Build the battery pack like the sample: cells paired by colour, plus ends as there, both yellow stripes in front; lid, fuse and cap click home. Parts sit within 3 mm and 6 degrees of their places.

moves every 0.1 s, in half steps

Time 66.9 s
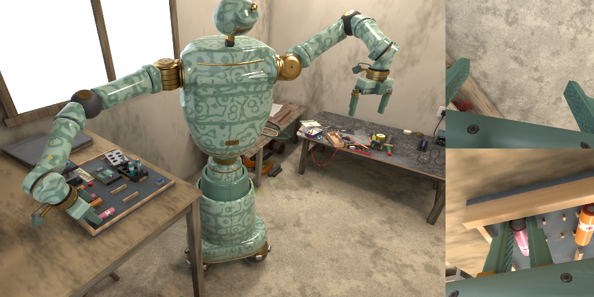C531 R402660399526591533421501562017e391583448 L629605476500600501598500520110e629535546

R502498501
R502486501
R501470503499500497500
R498454512491494495500
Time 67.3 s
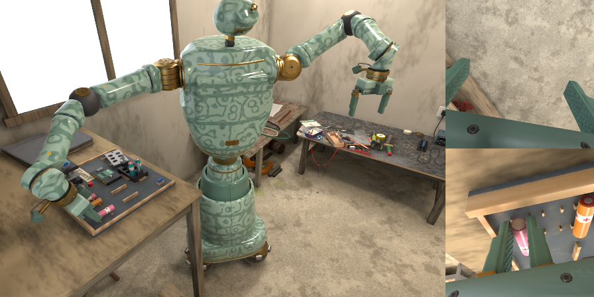C531 R402656399527591532421502561017e390582449 L629605475500600501598500520110e629535546

R499448525482482490500
R498458546466464481500
R502470566452448472500
R503476578441440467500
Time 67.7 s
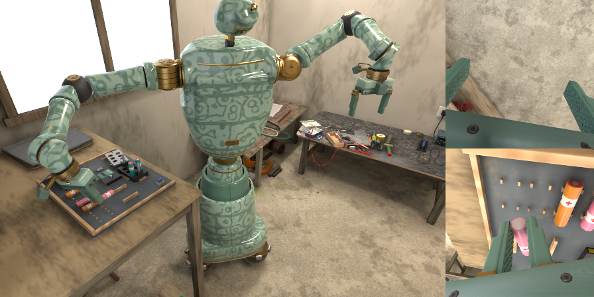C531 R402647410534593514409528530017e376577468 L629605475500600501598500520110e629535546

R506478581439438466500
R505478583437436466500
R505476583439436466500
R507474584439436466500e493508623
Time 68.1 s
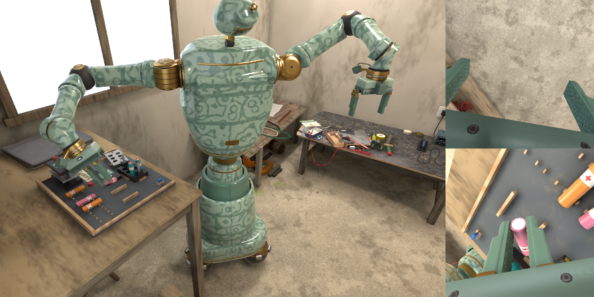C531 R403643428554584493419549469017e368576498 L629605476500600501598500520110e629535546

R507474586437436466500
R508474588437436466500
R505474592439436466500
R505472592437434466500e515518566
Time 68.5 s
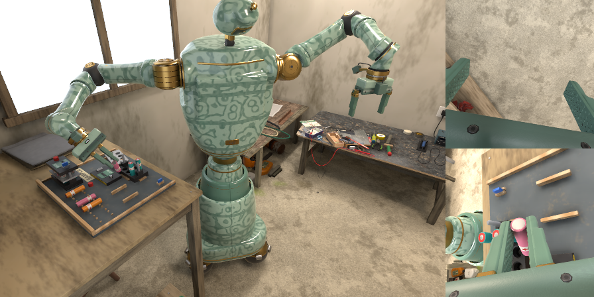C531 R404637447577563489457537418017e369578519 L629605476500600501598500520110e629534546

R505474592439436466500e513516546
R506478588443440469500e509508530
R509484578450446474500e505502516
R523502555466464481500
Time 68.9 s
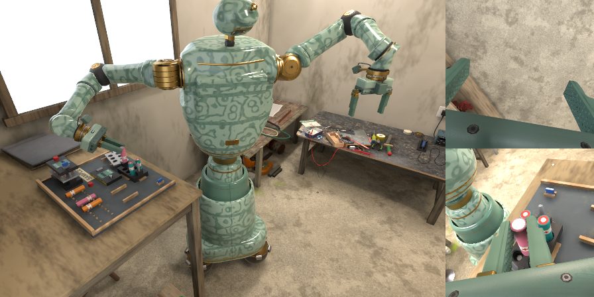C531 R406633464590544502501504400017e372581528 L629605476500600501598500520110e629535546

R535520530483482488500
R536530513493492496500
R528534505
R515526500
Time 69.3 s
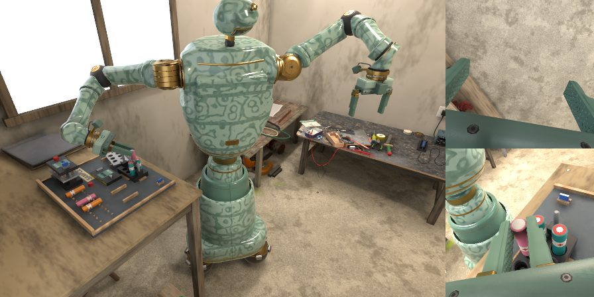C531 R413640467591541505506499400017e372583528 L629605476500600501598500520110e629535546

R504518499
hold
R499502502
hold
hold
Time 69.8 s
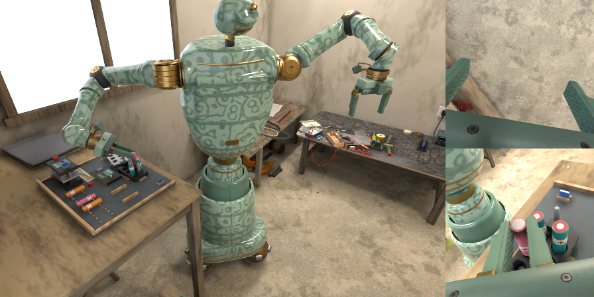C531 R413641467591542505506499400017e372584527 L629605476500600501598499520110e629535546

R501502498
R501506496501498503500
R501514496
R501518498
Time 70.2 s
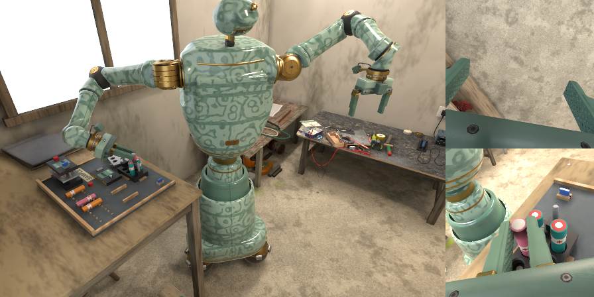C531 R413642466590542506507499400017e371584525 L629605476500600501598500520110e629535546

R500518500
R500514500
Re501508503
hold
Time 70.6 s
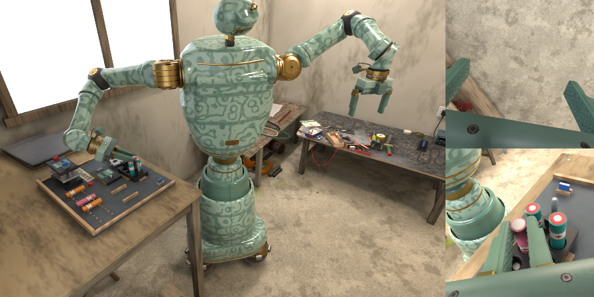C531 R414646466590542506507499400017e371585524 L629605476500600501598500520110e629534546

hold
hold
R500502500499500502510
R500502500499500502504
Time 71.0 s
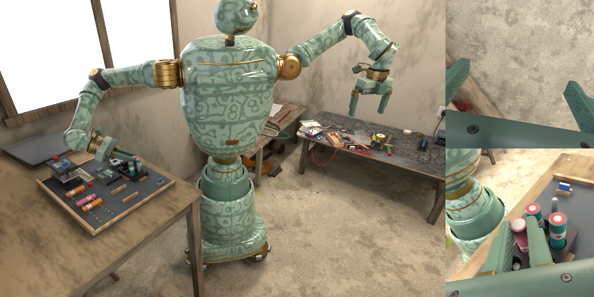C531 R414646466590543506507499400026e371585525 L629605476500600501598500520110e629534546

R497498501
R494486500
R489474496504504501500
R483464488509510505500
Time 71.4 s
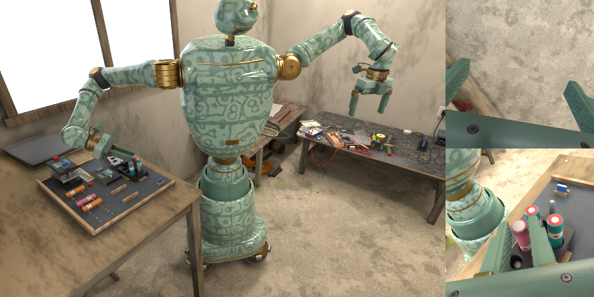C531 R412643466590543505506500400021e371584526 L629605476500600501598500520110e629534546

R475468473522522511506
R466482454540540521500
R463492438552554527500e497488495
R461498431559562531500e494484486
